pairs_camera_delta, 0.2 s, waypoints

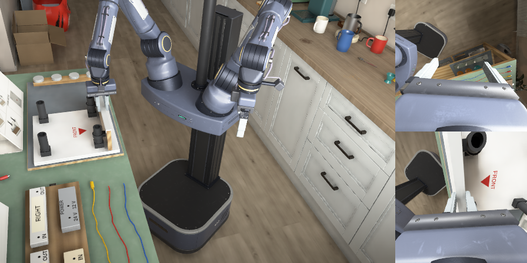R -387 -97 1498, -9 77 63, -94 14 -31, 21. L 135 -32 1145, -10 77 63, -12 62 -78, 110. Base. Camera 1879, 9 -77 -63

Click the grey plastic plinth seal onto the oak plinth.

R: position x=+0 y=+3 z=+3 rotation rx=-0.2 ry=+0.1 rz=+0.0 grip=+21 | L: position x=-1 y=+1 z=+0 | base forward=+0 left=+0 turn_left=+0.0
